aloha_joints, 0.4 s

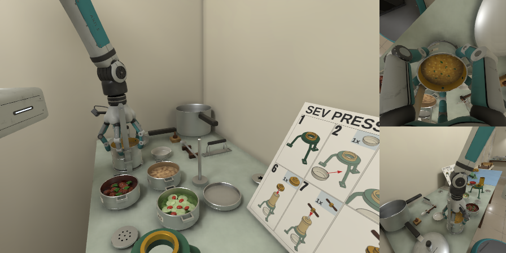R joints -58 35 121 -2 22 42, 294 376 83, 3 2 -100, 94 33 3, 97, tips 0 -57 146, 52 -18 146, 32 45 147, -33 47 147, -55 -18 147. Torso joints 774. Base. Camera 505 -295 373, 3 94 -33, 100 -4 -2
[-1.021, 0.606, 2.118, -0.043, 0.386, 0.726, 0.61, 0.000, -0.057, 0.146, 0.052, -0.018, 0.146, 0.032, 0.045, 0.147, -0.033, 0.047, 0.147, -0.055, -0.018, 0.147, 0.774, 0.000, 0.000, 0.000]

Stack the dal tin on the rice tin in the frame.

[-1.021, 0.602, 2.120, -0.043, 0.388, 0.725, 0.64, 0.000, -0.059, 0.147, 0.054, -0.018, 0.147, 0.034, 0.047, 0.147, -0.034, 0.048, 0.146, -0.056, -0.018, 0.147, 0.774, 0.000, 0.000, 0.000]
